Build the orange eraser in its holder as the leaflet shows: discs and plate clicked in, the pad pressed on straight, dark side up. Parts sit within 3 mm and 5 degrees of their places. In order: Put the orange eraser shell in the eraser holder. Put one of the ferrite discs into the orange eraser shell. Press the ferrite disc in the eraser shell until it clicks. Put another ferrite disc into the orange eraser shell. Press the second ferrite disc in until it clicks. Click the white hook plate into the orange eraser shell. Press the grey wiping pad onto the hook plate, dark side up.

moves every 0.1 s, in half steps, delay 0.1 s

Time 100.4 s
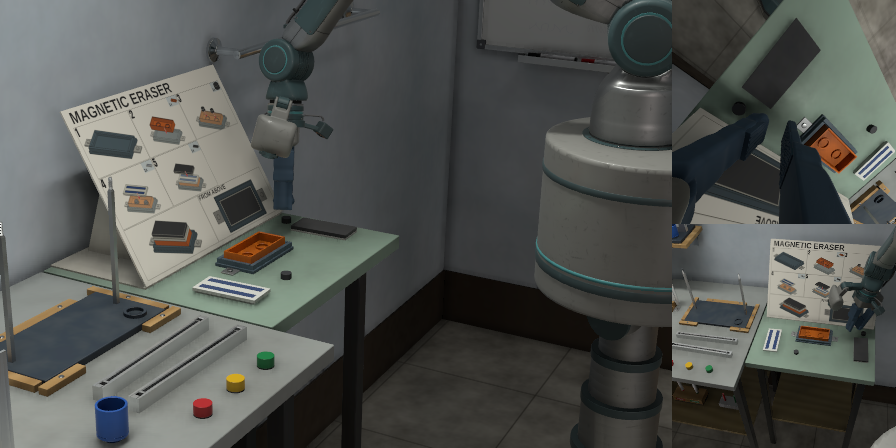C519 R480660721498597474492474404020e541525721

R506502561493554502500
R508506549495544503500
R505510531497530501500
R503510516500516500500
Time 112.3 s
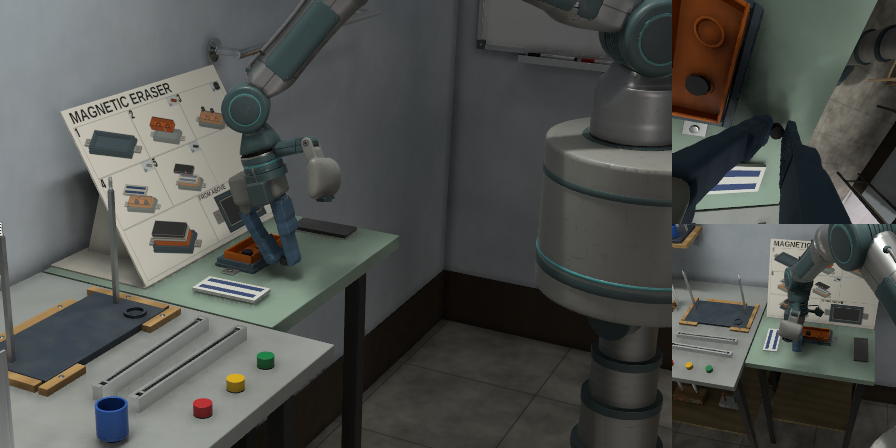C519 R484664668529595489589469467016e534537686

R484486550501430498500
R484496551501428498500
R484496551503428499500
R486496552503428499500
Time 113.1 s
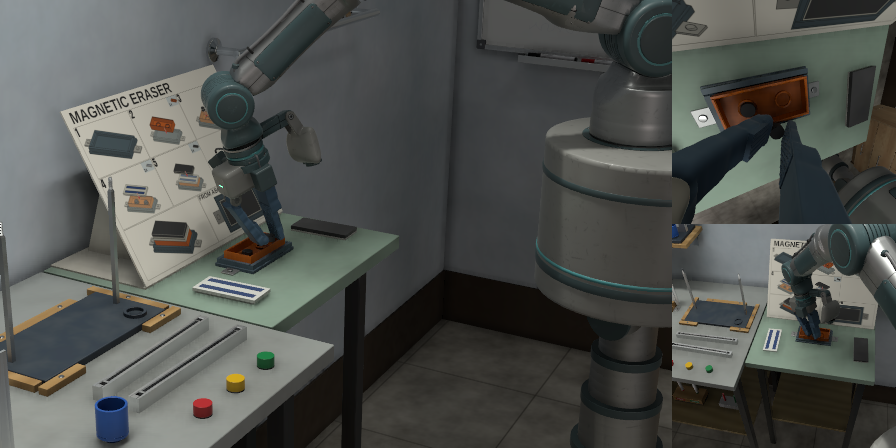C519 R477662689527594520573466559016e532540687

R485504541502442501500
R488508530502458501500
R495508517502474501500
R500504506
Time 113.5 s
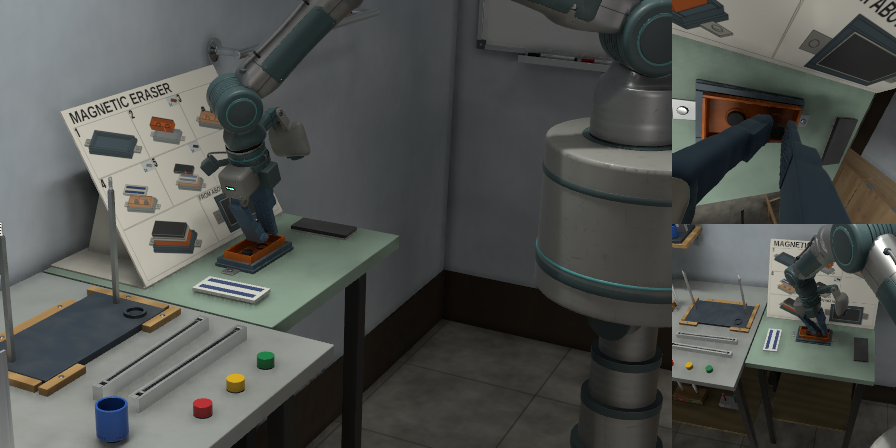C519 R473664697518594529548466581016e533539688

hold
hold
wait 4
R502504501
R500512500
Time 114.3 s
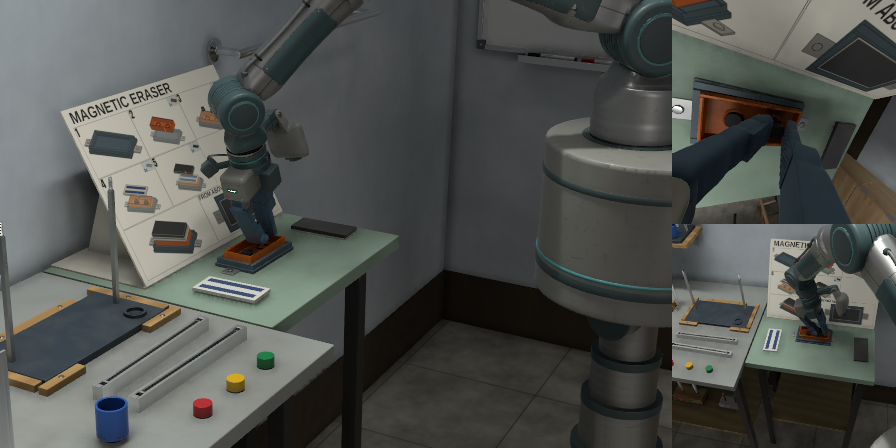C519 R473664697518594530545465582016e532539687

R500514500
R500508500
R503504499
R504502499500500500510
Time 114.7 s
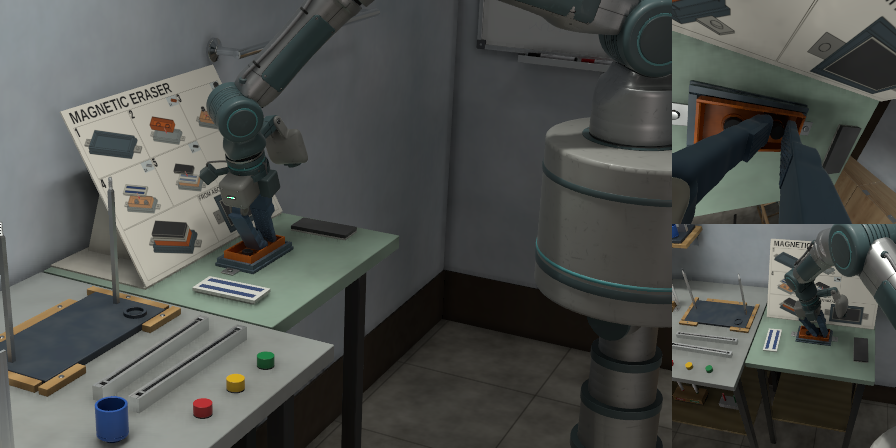C519 R473667697518594530545465582016e532542687

R504500499500500500504
hold
hold
hold
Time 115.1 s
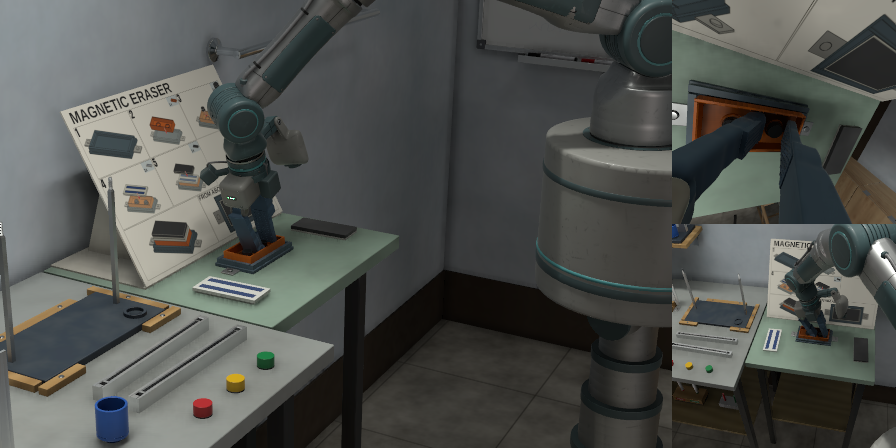C519 R473667697517594530546465582024e532542687

R502498501
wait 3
R503486499497500503500
R501478496492500506500
R499480491487500508500
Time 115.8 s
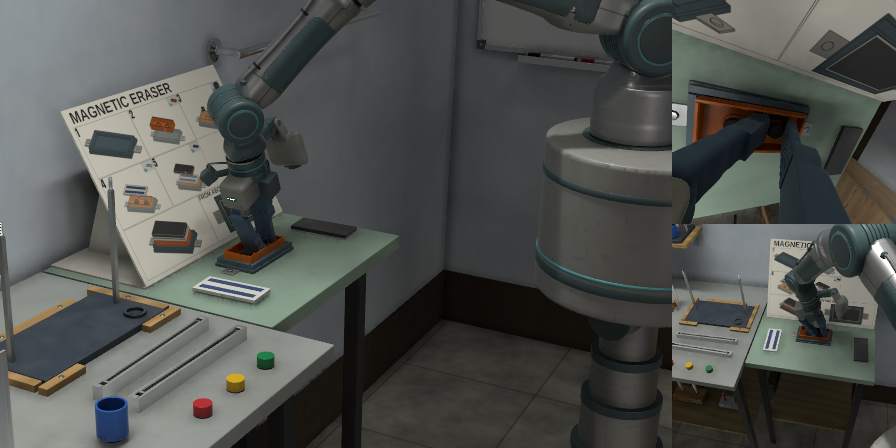C519 R473667697517594529546466582020e532541688

R499492485484500510500
R498504487489500507500
R499512491495500503500
R501522496
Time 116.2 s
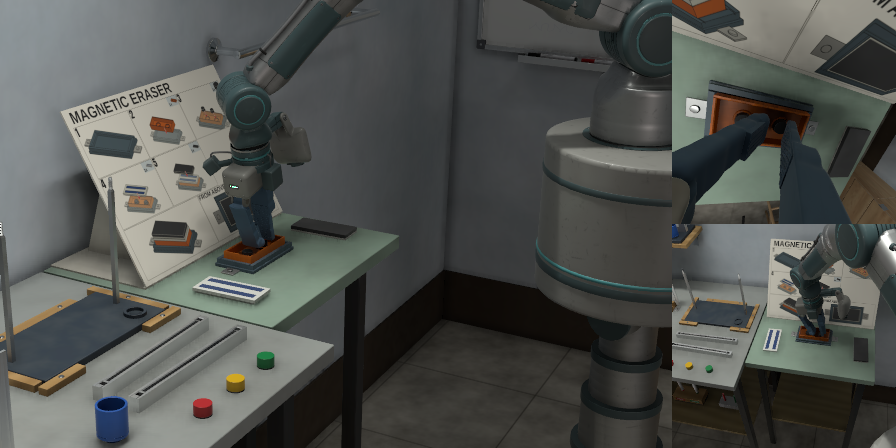C519 R472666695512597521547476585020e533536689

R503526499
R503526499
hold
R503526499
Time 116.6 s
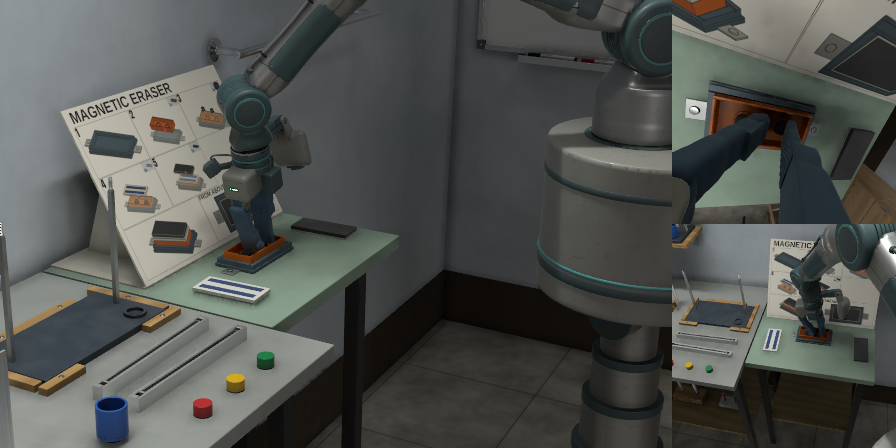C519 R472667695512597521547476585020e533538689

hold
R503524499
R503510499
R501492496
R500474481
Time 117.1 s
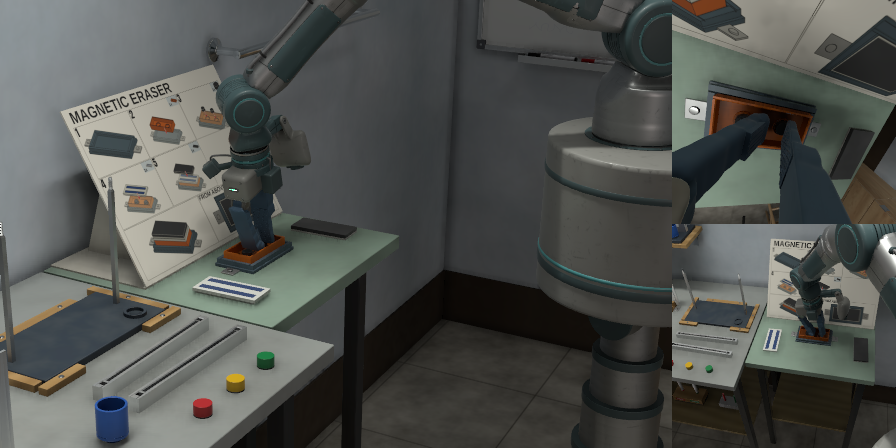C519 R472667695512597521547476585020e533538689

R496458459497498503500
R491460428495496503500
R483474402494496505540
R477490388492496504540
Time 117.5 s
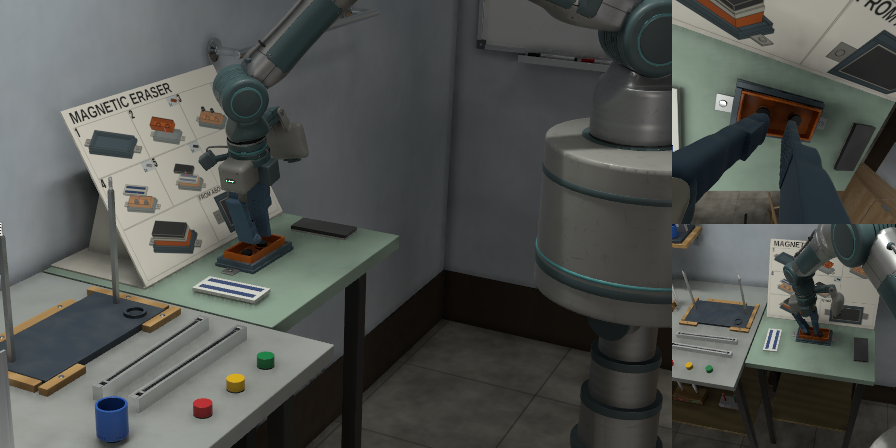C519 R470661687511598519546478586020e535534686

R479496388492496504540
R481502402492496504500
R486504418
R490508444495498503500
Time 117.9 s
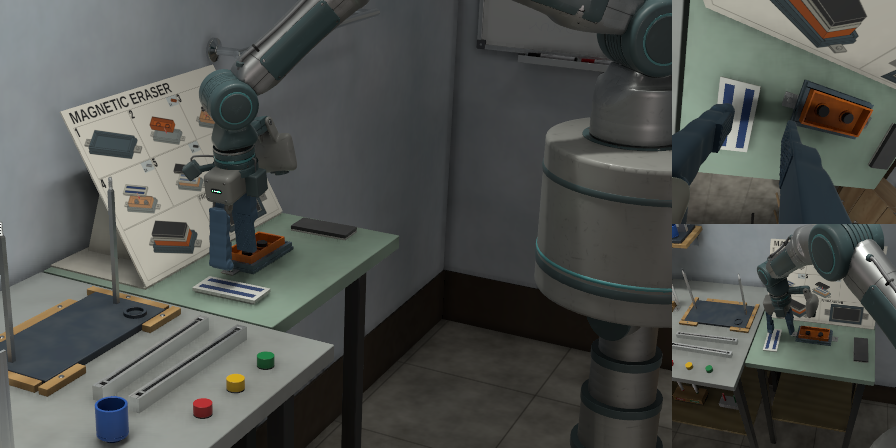C519 R466660665508599515544483588061e535539675

R496510467
R500506487
hold
hold
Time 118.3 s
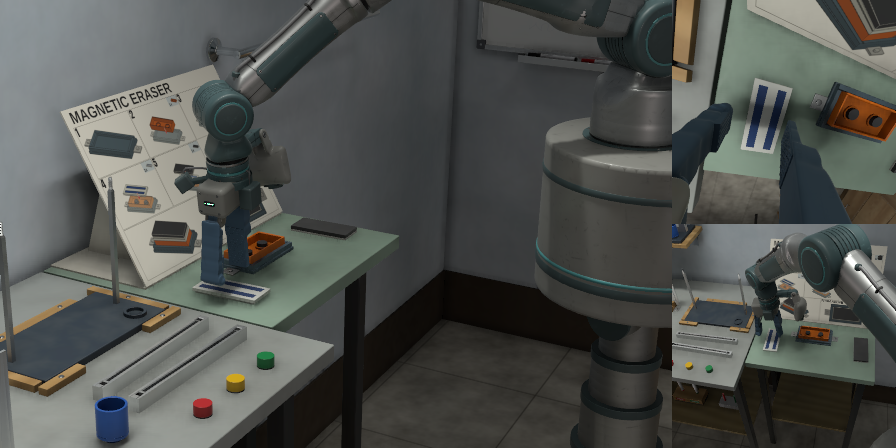C519 R464662657507599513544485589062e534544671

hold
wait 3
R504506501
R508516502
R507528504
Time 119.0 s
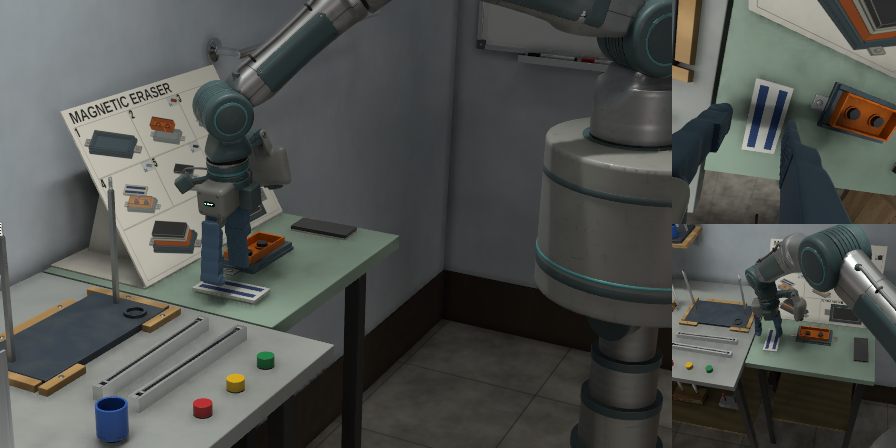C519 R464663656507599513544485589062e534544671

R507532504
R505528504
R506516502
R502504501
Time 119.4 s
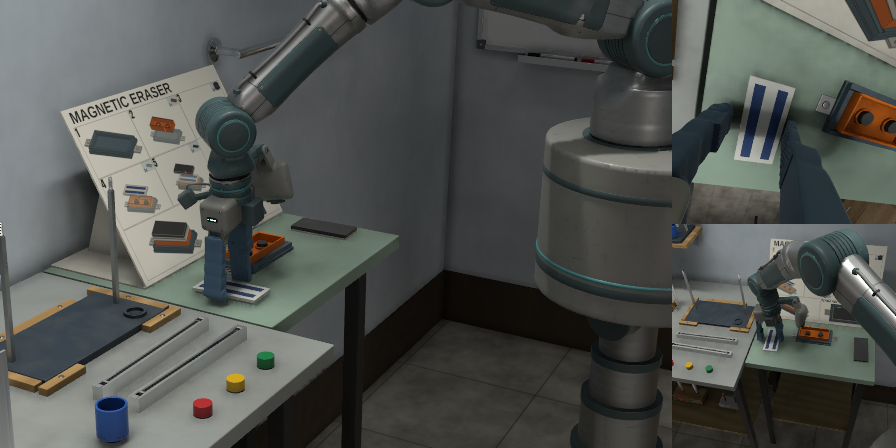C519 R465669657507599513544485589062e533547671

hold
hold
R504498499499500502479
hold
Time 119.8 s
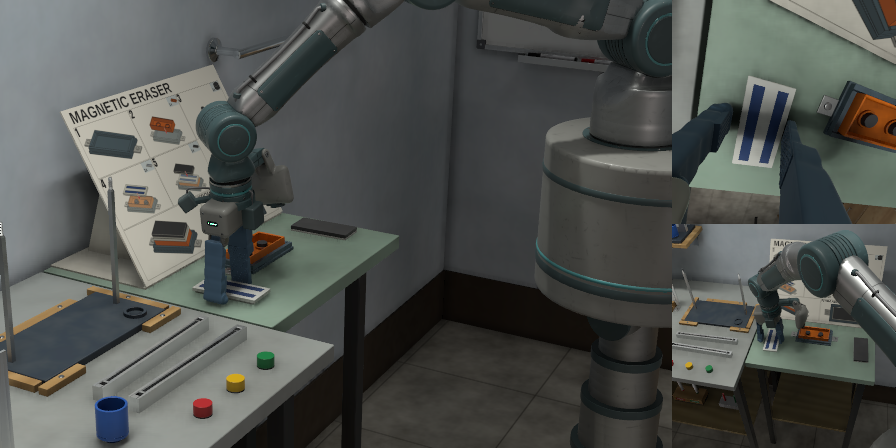C519 R465670657507599513544485589062e533548671

hold
R502496501
hold
hold
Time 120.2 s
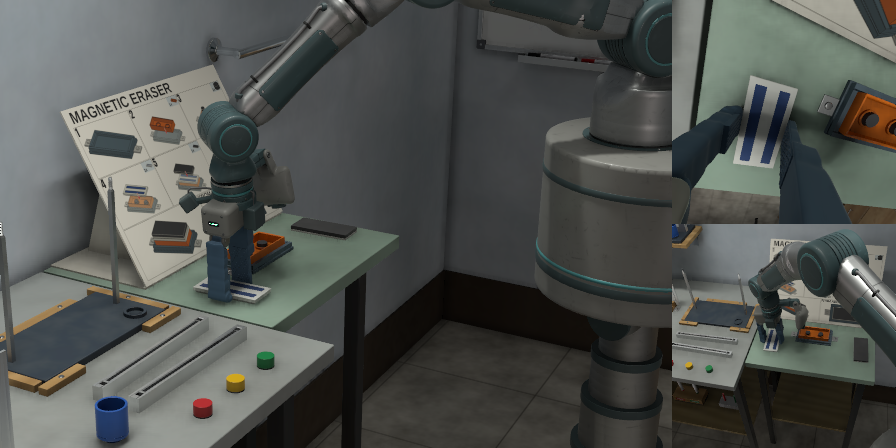C519 R465671657506599513544486589050e533548671

hold
R504482501
R503466503500504500500
R507448513500520500500
R514446523500540500500
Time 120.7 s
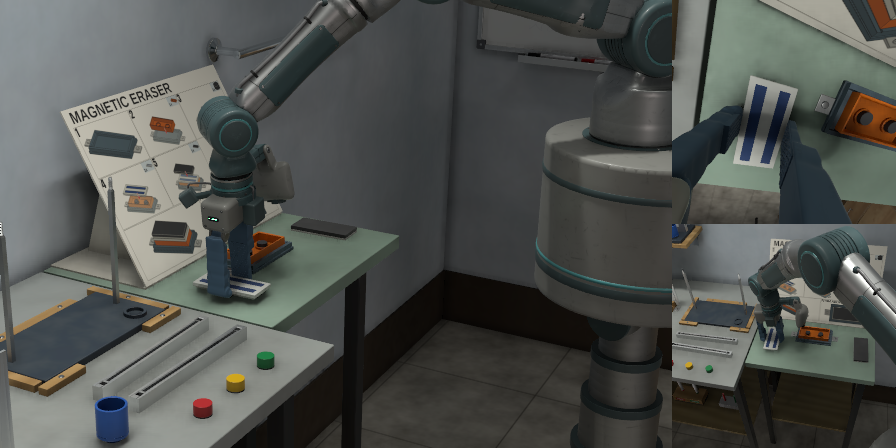C519 R465667658506599513545486588050e534545672

R514456534500556500500
R517476539500564500500
R515492538501566498500
R515496538500566500500
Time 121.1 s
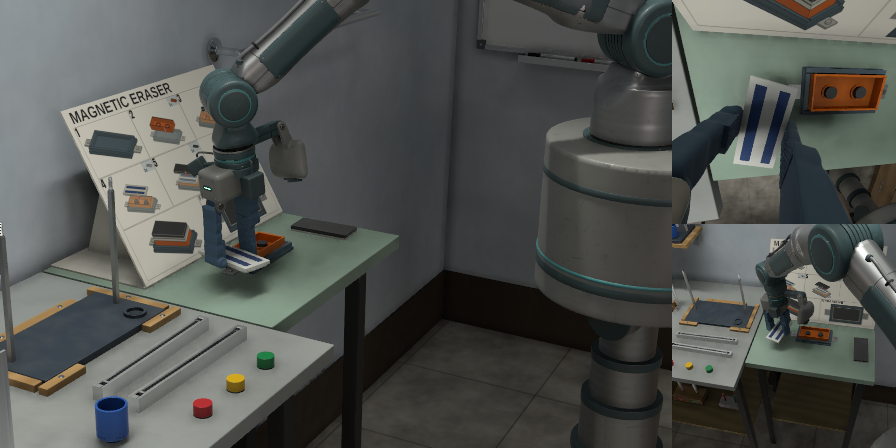C519 R467660664510599510573486567050e535538677

R515496538500566500500
R517496539498566499500
R517496539498566499500
R517498539500566500500
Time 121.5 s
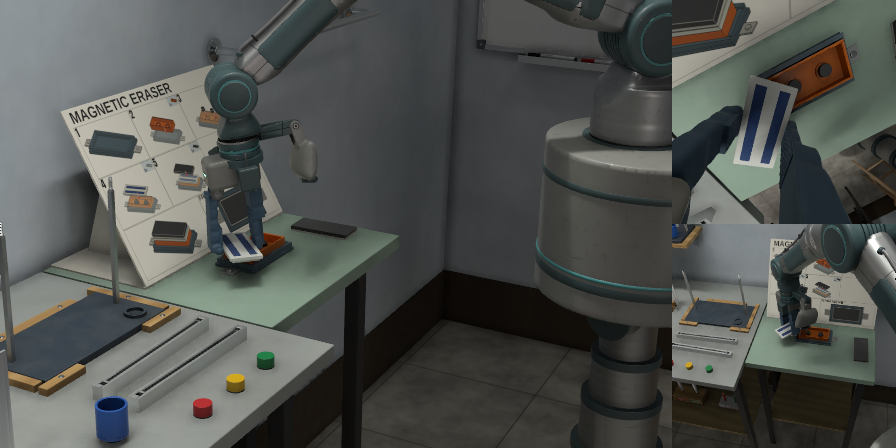C519 R470659672514599504596486525050e535536683

R515496538500566500500
R516498536500564500500
R514500534500560500500
R512504529500550500500
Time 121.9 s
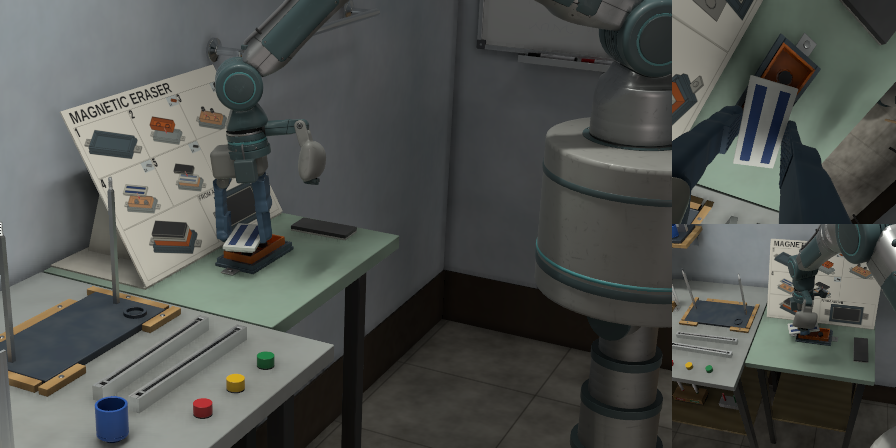C519 R473660680514599497597486478050e535532690

R508508521500536500500
R505510512500520500500
R505506504500508500500
R504500501
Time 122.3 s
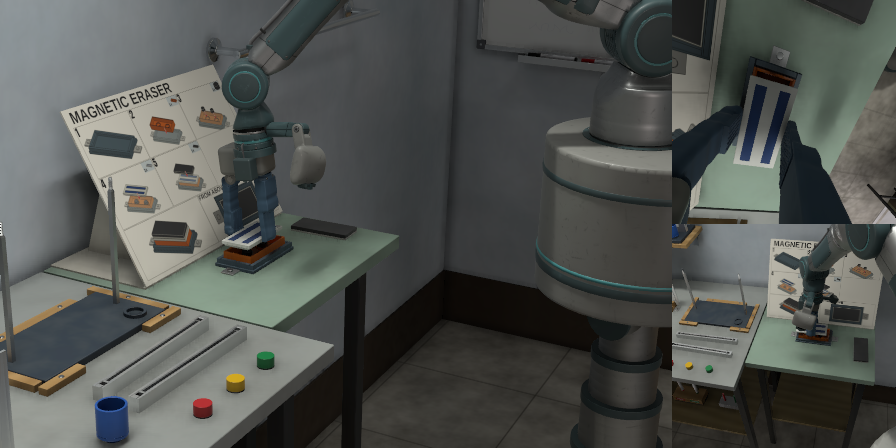C519 R474662684513599494587485453050e535532693

hold
hold
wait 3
R505502506
R507508513502500501500
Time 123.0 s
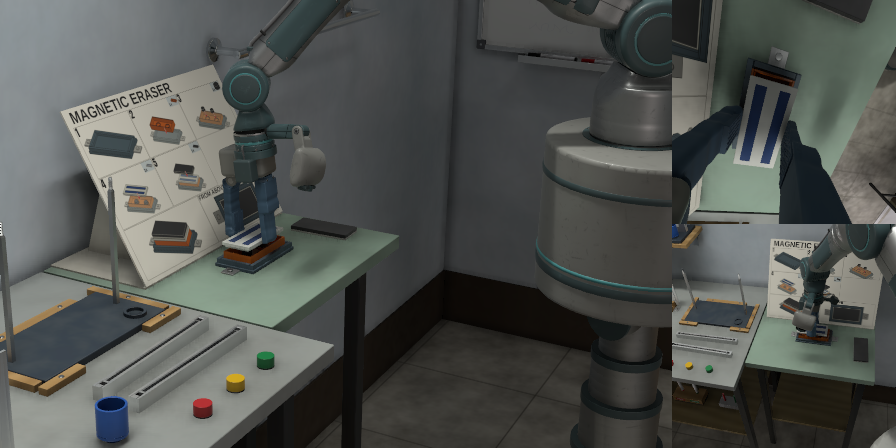C519 R474662684513599494587485452050e535532694

R505512512
R503512505
R503516499
R503520499
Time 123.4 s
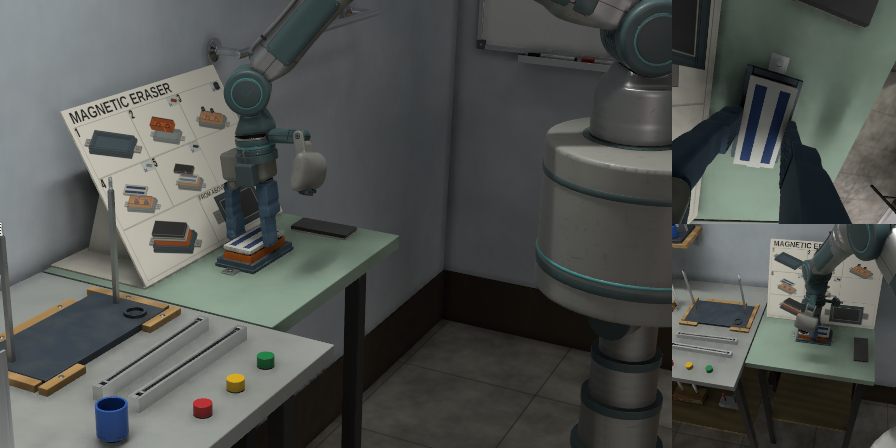C519 R474665686513599494587486452050e534533694

R503526499
R504534499
hold
hold
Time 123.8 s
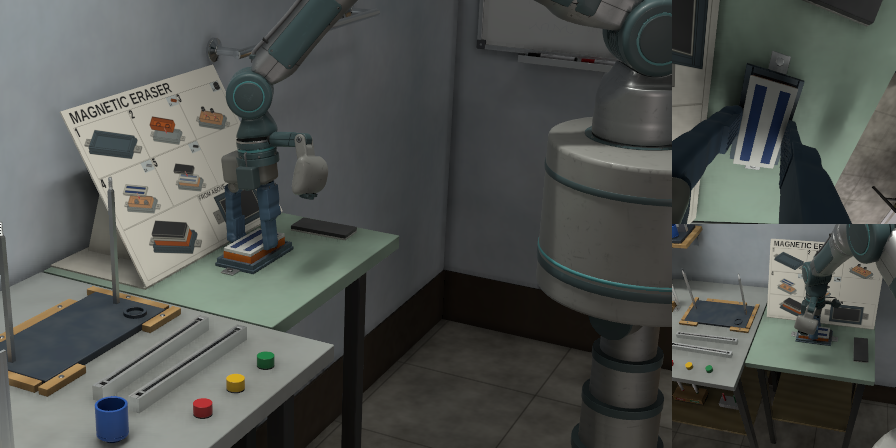C519 R474665686512599495587487452050e534535694

R504516499
R504504499499500496510
R504500499499500497509
hold
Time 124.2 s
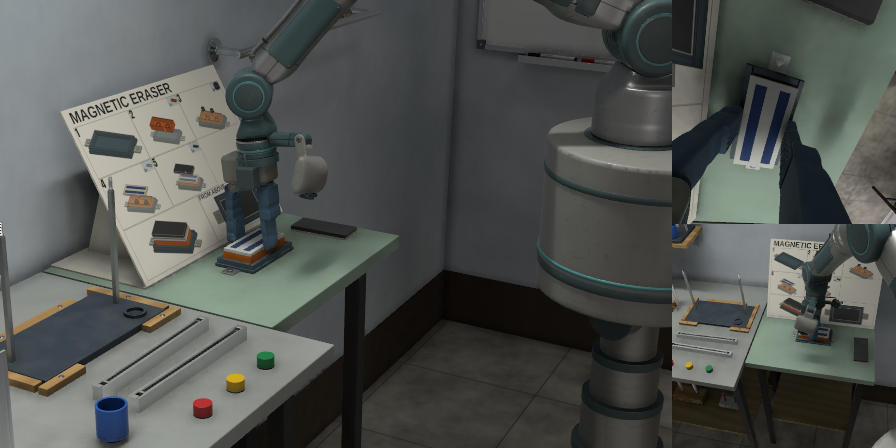C519 R474665686512599495587487452050e534534694

hold
hold
hold
hold
hold
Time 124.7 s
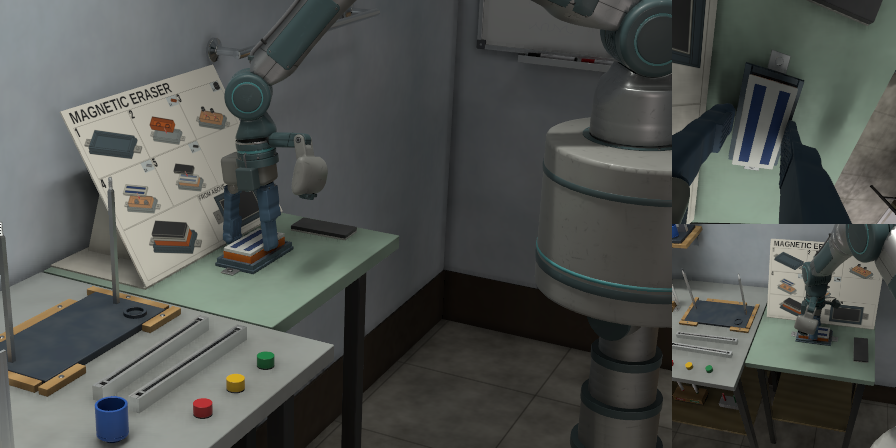C519 R475666686513599494587486452059e534534694

R504498499
R507494498
R509482499500502500500
R510468503500508500500
R517466520500530500500
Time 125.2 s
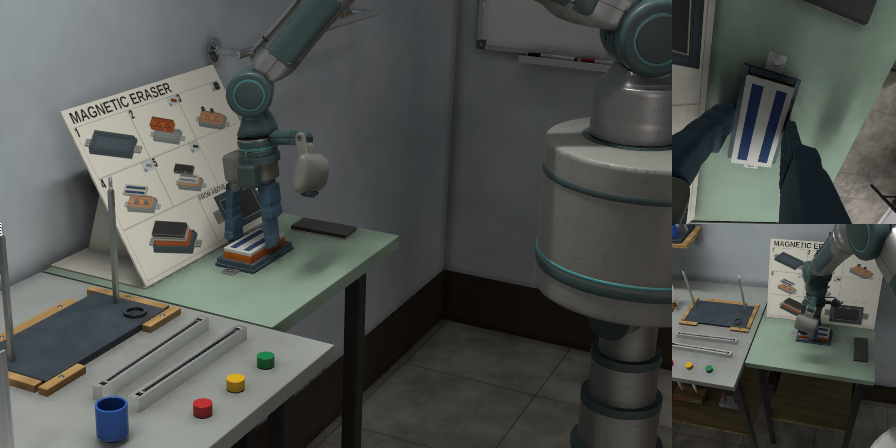C519 R475664686513599494586486451059e535533694

R526470538500552500500
R533482548499566502500
R534490551499570502500
R537496549500572500500
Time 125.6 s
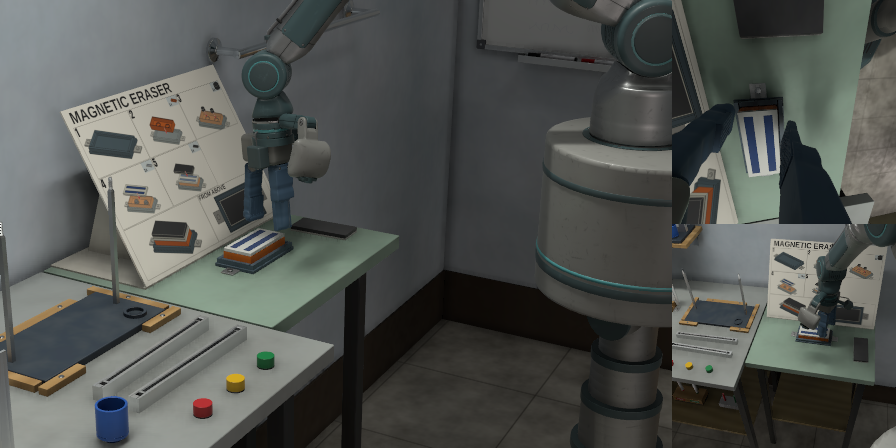C519 R480659694509599490562486423059e538525699

R534496551500572500500
R536498551500570500500
R534498553500570500500
R534498551500572500500
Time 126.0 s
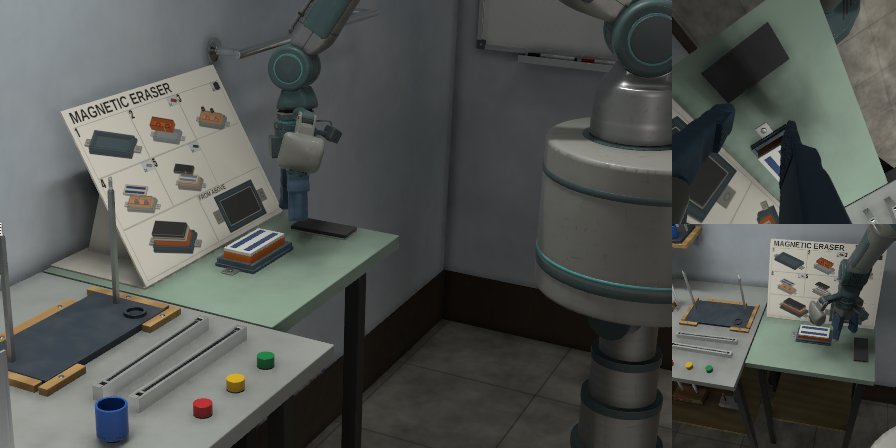C519 R487659704503599487516486402059e542519707

R534498551500570500500
R533502548500564500500
R527506540500556500500
R519512527502538501500
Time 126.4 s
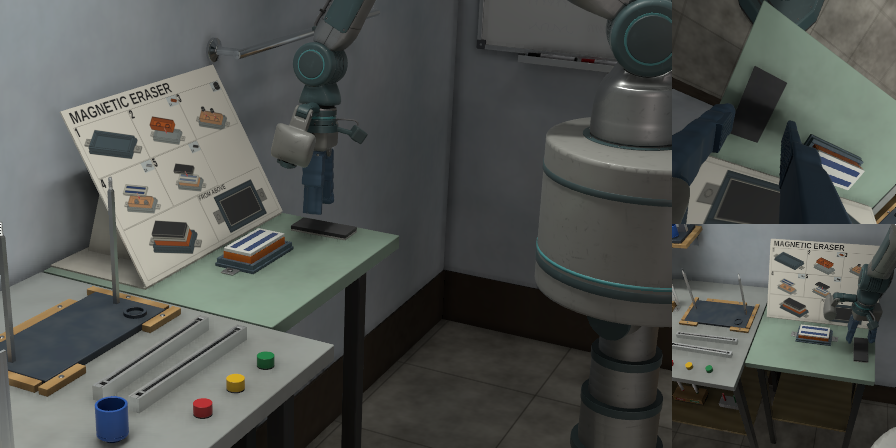C519 R493660714496599486468486406059e546515714

R512514516502520501500
R508508507502508501500
R504500501
R503496499
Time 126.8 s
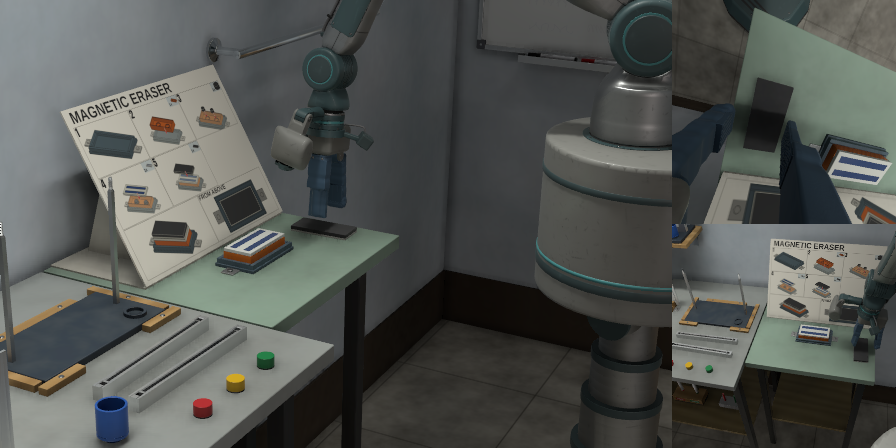C519 R495662717494599488455487412059e546515716

hold
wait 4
R503506499
R501516498
R499528497
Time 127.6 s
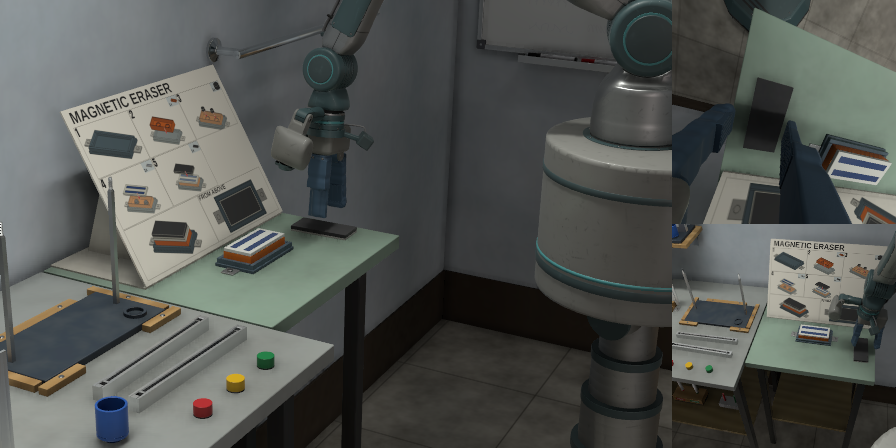C519 R495663717494599488455487412059e546516716

R499532497497498501500
R501528496
R503516499500500500500
hold
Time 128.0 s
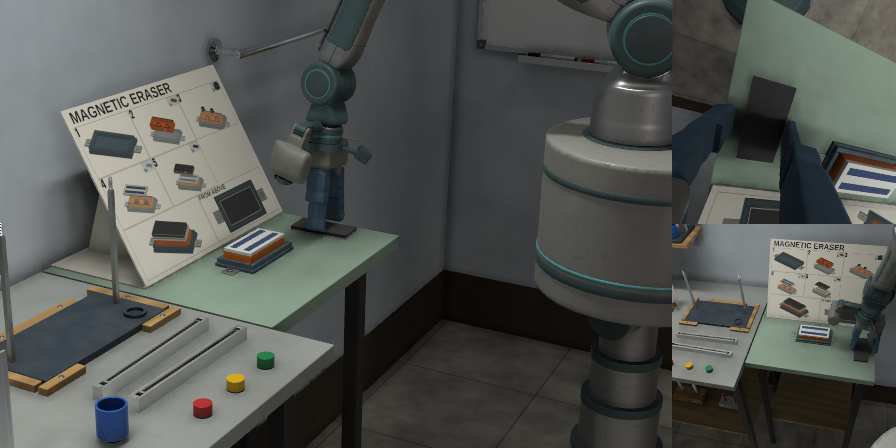C519 R495669717494599487456486411059e542521717

R503498499
hold
R503498499499500502482
hold
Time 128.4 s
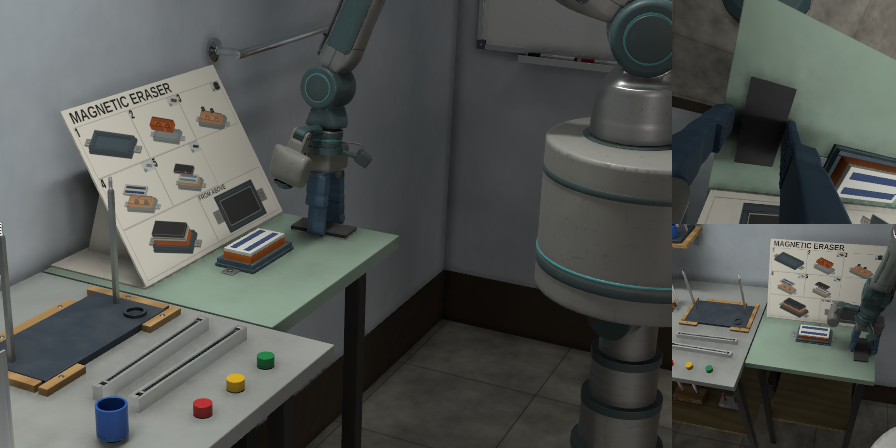C519 R495670717495599487456486411059e542521716

hold
hold
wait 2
R502482501
R501466498500498500500
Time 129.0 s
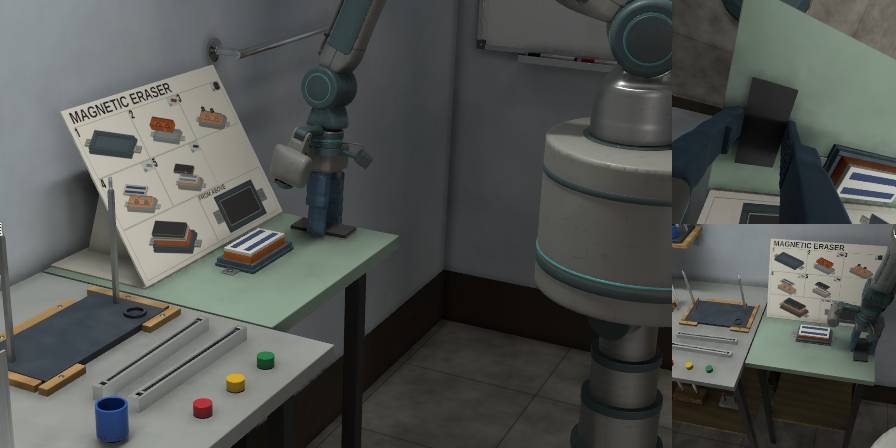C519 R495670717494599487456486411048e542521716

R495444488500484500500
R489436475500468500500
R478446464500452500500
R472468455500440500500
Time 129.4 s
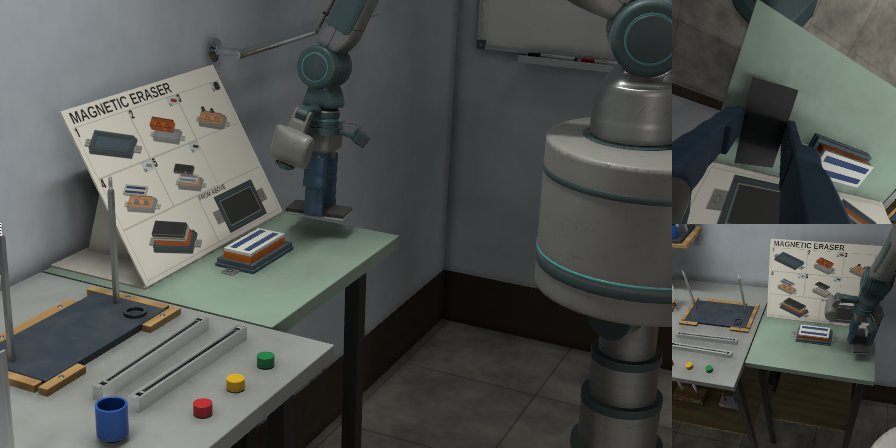C519 R493659713495599487470486406048e546515714

R470486450500434500500
R470494450500434500500
R471496451500436500500
R471498451500436500500
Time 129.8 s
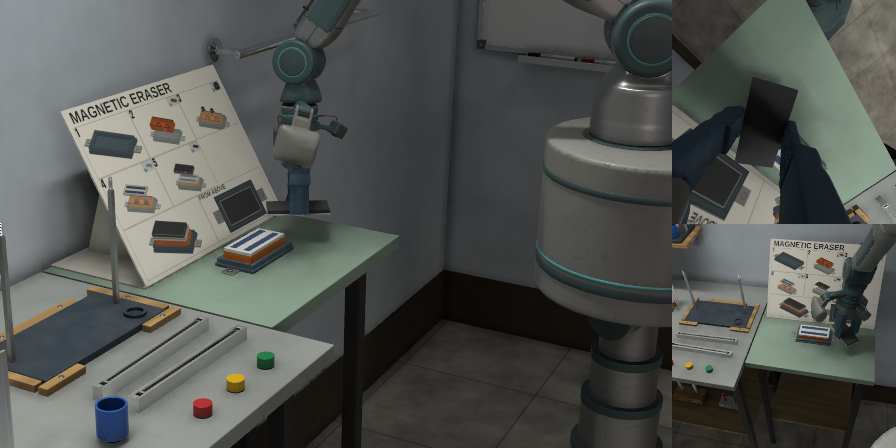C519 R486657703502599486516486402048e544517708

R471498453500434500500
R471498453498434499500
R469496452497436501500
R470498455499438502500
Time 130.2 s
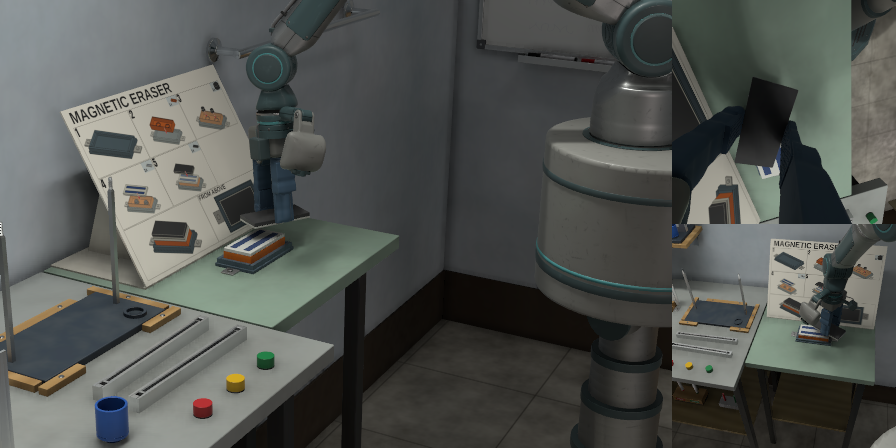C519 R479657694509599488559485420048e540522702

R475500459500444500500
R480506464500454500500
R486508477499468502500
R493510487499482502500
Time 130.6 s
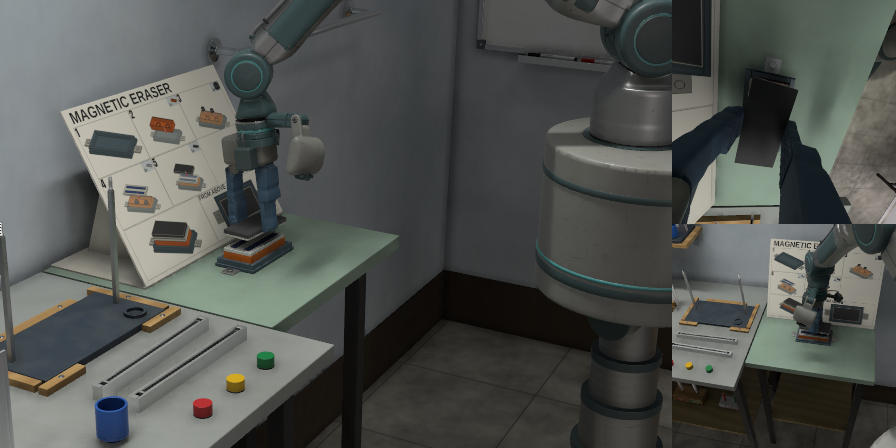C519 R474658686513599492584485448048e536529696

hold
R503500499500498500500
hold
hold
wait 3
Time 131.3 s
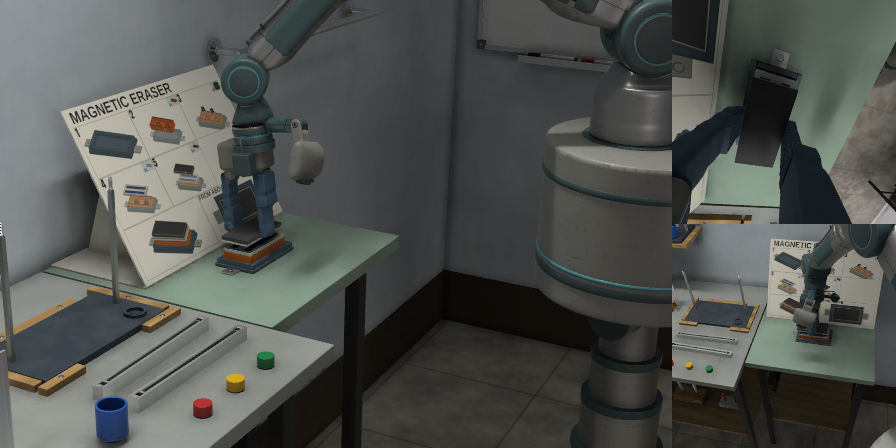C519 R473660685513599493587485452048e535531694

R506502506500498500500
R511506512503498499500
R510510509503498499500
R505510504
R503516499
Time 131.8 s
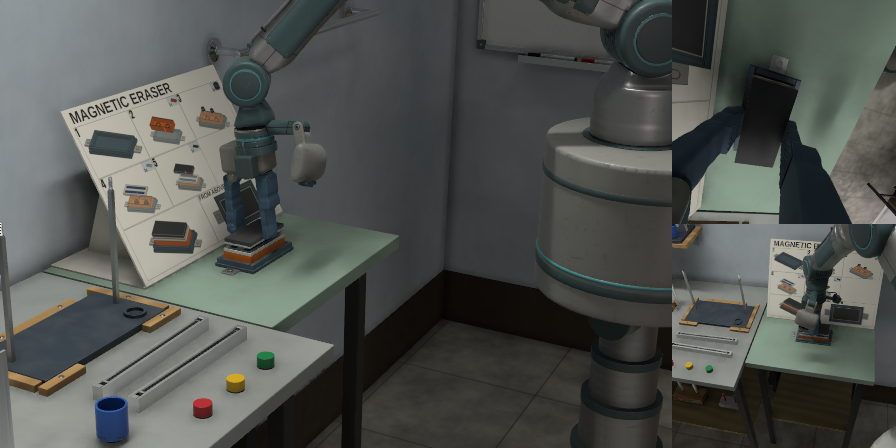C519 R474661686514599494587485453048e535531695

R503518499
R503514499
R503512499
R503506499
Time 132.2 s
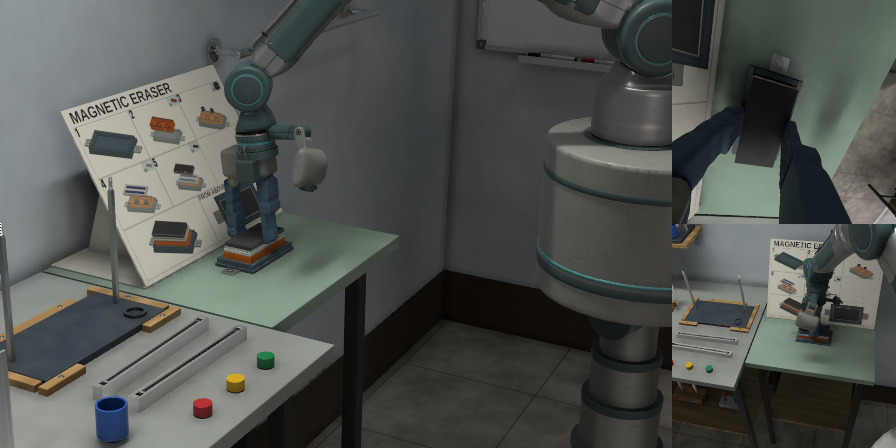C519 R474663686513599493587486453048e534533695

R503500499
R503498499
hold
hold
R503498499500500500510
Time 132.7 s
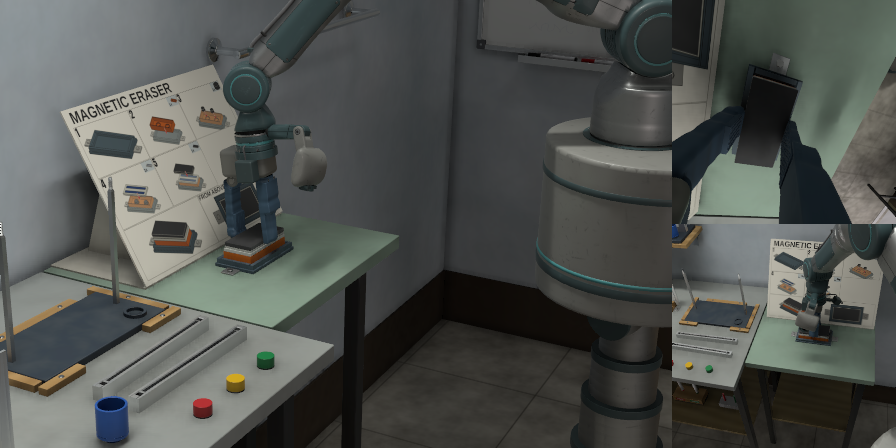C519 R474663686513599493587485453048e535532695

R503498499500500500508
hold
hold
hold
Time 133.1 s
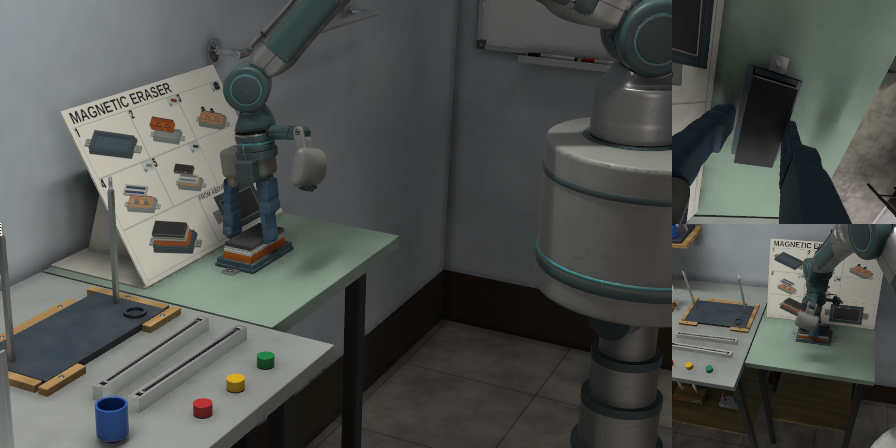C519 R474663686514599493587485453057e535532695

R504496499
R507486498
R507468498
R512442495
